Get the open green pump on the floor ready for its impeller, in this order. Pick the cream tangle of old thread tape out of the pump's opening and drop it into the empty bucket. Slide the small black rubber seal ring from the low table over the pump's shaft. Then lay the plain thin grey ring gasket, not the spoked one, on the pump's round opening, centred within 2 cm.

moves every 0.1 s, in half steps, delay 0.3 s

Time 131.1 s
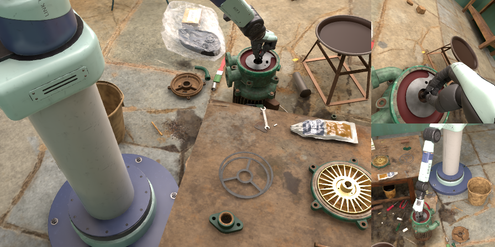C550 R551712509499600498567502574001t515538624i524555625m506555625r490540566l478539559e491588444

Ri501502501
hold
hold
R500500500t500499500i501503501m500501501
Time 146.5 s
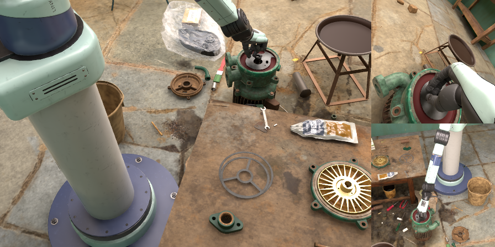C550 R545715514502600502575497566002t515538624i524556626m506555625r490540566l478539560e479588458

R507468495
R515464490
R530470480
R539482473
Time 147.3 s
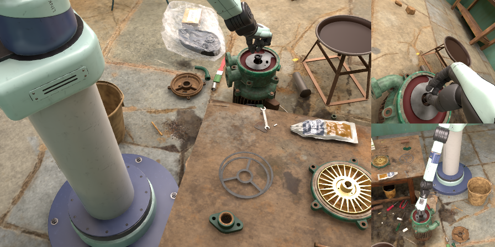C550 R548709511503600502575497566002t515538624i524556626m506555625r490540566l478539560e482580459

R502500499
hold
hold
R493502505
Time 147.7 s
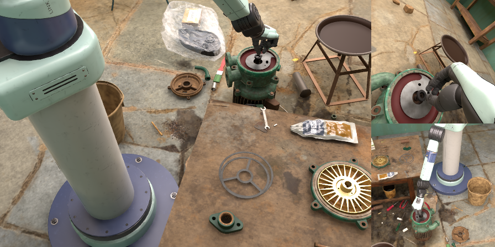C550 R552708509502600502575497566002t515538624i524556626m506555625r490540566l478539560e487580454

R485502510
R469504519
R459506526
R461514527
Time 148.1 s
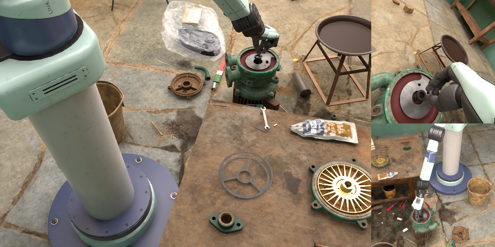C550 R552708509502600502575497566002t515538624i524556626m506555625r490540566l478539560e487580454

R470522523
R480528514
R490528507
R497524502
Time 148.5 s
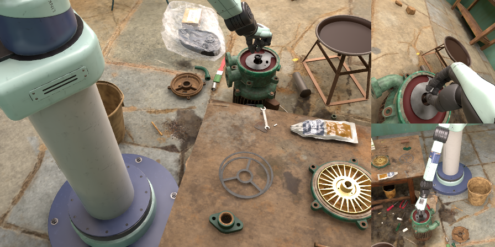C550 R546709512502600502575497566002t515538624i524556626m506555625r490540566l478539560e481580461

R500520500
R502512499
hold
R503500498
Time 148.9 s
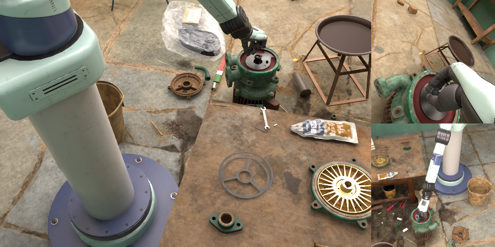C550 R544714514502600502575497566002t515538624i524556626m506555625r490540566l478539560e478586460

R505500497
hold
R505500497
R502500496m501500500
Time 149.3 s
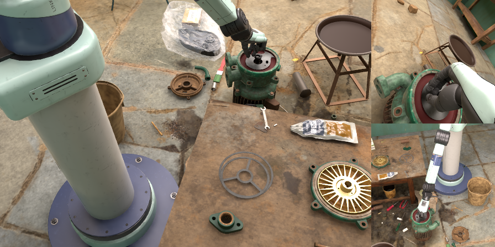C550 R544715514502600502575497566002t515538624i524556626m506555625r490540566l478539560e479588459

hold
hold
hold
Rm500501501
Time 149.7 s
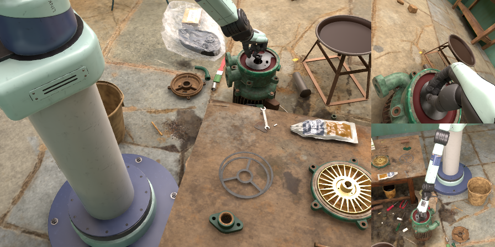C550 R545715513502600502575497566001t515538624i524556626m506555625r490540566l478539560e479588458

R499500503
R498500504
R496498505
R495490503
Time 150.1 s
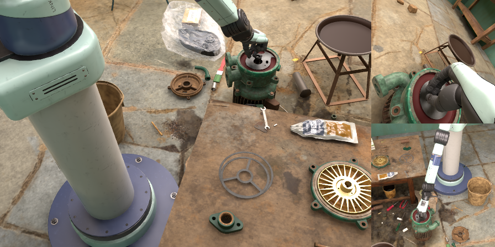C550 R545715513502600502575497566002t515538624i524556626m507555625r490540566l478539560e479588458

R498478501500502500500
R505466497500504500500
R512464489500510500500
R524474479503520501500
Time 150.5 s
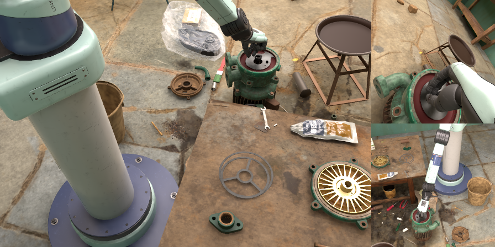C550 R544714514502600502575497566002t515538624i524556626m507556626r490540566l478539560e479587459

R533488470503530501500
R542498462506538501500
R545502459506540501500
R548502460506540501500
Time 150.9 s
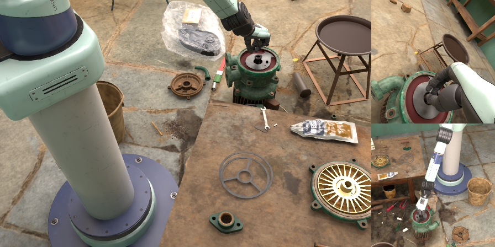C550 R547709512502600503580496559002t515539624i524556626m507556626r490540566l478539560e477581463

R546502458504540499500
R546502458504540499500
R546500458504542499500
R546500458504542499500
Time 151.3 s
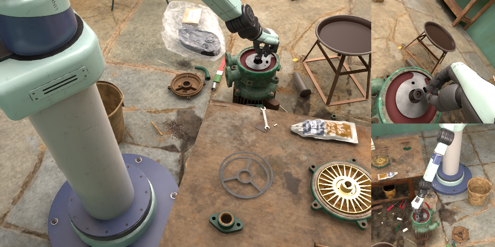C550 R555709505502600505592496538002t515539624i524556626m507556626r490540566l478539560e475584464

R546500458504540499500
R542502462504538499500
R538502467504534499500
R527502476503526501500e518516473
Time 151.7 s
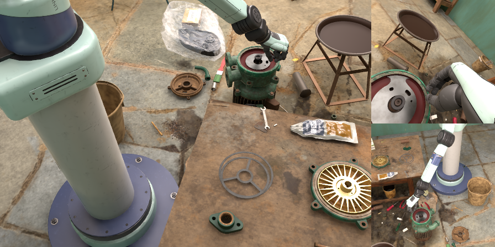C550 R563709497504600508599495513002t515539624i524556626m507556626r490540566l478539560e473590462

R521500481502516499500e520506476
R510500490502508499500
hold
hold
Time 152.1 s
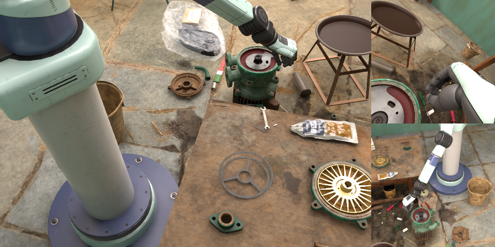C550 R570709492505599509600495494002t515539624i524556626m507556626r490540566l478539560e475595458

hold
R497500502498498501500
R495500506498494501500
R489498512497486499500
R483498517497478499500
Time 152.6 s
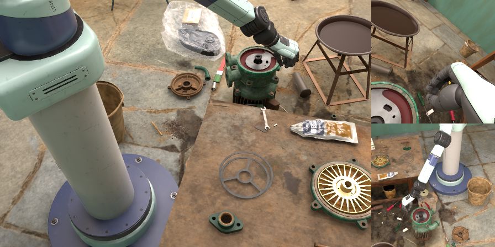C550 R571709491506599510600495492002t515539624i524556626m507556626r490540566l478539560e477594456

R477498523497470499500
R474498525496466501500
R472498529496464501500
R472496529494462499500
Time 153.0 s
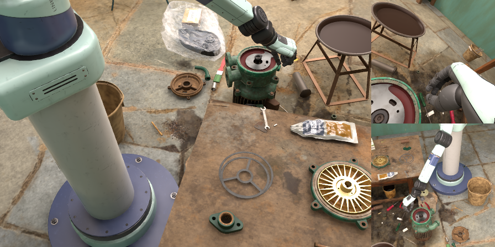C550 R568709493505600508600495501002t515539624i524556626m507556626r490540566l478539560e476593458

R472496529494462499500
R471498528496464501500
R472498529496464501500
R472496529496464501500
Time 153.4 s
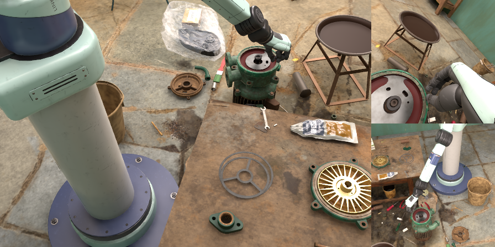C550 R564709498504600506597495523002t515539624i524556626m507556626r490540566l478539560e476589460

R471498528496462501500
R473496528497464499500
R474498525497466499500
R477496523497470499500
